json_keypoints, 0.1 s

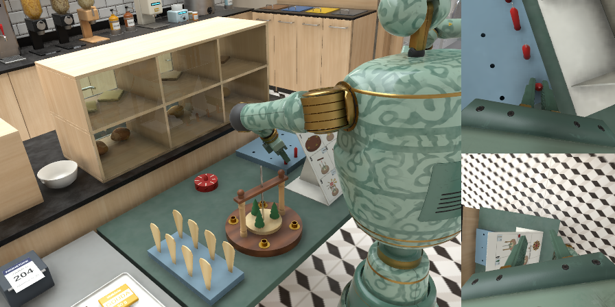R 452 -318 347, 39 -10 -92, -61 -78 -17, 46. L 552 133 53, 2 -50 -87, -100 -3 -1, 12. Base. Camera -751 676 853, 85 -21 -48, -27 -96 -7
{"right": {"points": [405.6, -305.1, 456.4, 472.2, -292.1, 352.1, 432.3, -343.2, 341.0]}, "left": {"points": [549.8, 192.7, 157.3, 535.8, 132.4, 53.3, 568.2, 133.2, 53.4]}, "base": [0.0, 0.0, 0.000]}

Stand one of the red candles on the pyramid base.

{"right": {"points": [405.5, -305.0, 456.5, 472.1, -292.0, 352.2, 432.2, -343.1, 341.1]}, "left": {"points": [549.9, 192.6, 161.6, 542.1, 132.5, 57.5, 562.3, 133.0, 57.7]}, "base": [0.0, 0.2, 0.000]}
